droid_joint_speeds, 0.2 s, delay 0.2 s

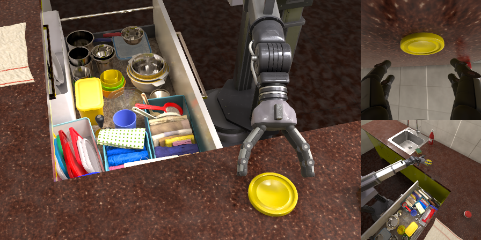R joints -75 143 113 0 -32 -90, 297 911 968, 22 82 -53, -97 26 0, 123, tips 18 -70 146, 18 70 147, -18 70 147, -18 -70 147. Torso joints 769. Camera 634 1370 1726, -18 -64 -75, -97 25 1

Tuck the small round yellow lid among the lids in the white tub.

[0.00, 0.001, 0.001, 0.00, 0.00, 0.00, 0.02, 0.000, 0.000, 0.000, 0.000, 0.000, 0.000, 0.000, 0.000, 0.000, 0.000, 0.000, 0.000, -0.005]
